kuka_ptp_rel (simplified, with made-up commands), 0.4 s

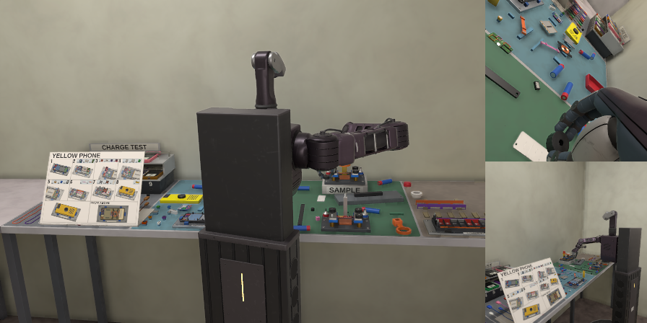R joints 90 35 -98 84 119 -54 -60, 533 -38 105, 12 3 -99, -10 99 1, 19, tips 13 23 104, 20 55 105, 5 55 105, -8 36 47, -19 35 43. Torso joints 611. Base. Camera -1241 -554 669, 87 43 -26, 43 -90 -5

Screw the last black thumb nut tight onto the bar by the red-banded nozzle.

PTP_REL {A1 -0.28, A2 -0.45, A3 0.13, A4 -1.00, A5 0.27, A6 -0.32, A7 -0.54}
GRIP(4.5)
SET_thumb({thumb_x -0.1, thumb_y -4.4, thumb_z 0.6})
SET_index({index_x -0.6, index_y 1.3, index_z 0.5})
SET_middle({middle_x 0.0, middle_y 2.9, middle_z 0.5})
SET_ring({ring_x 0.1, ring_y -1.4, ring_z 3.9})
SET_little({little_x 1.0, little_y -1.0, little_z 2.3})
SET_base({forward -98.1, left -26.9, turn_left -0.04})
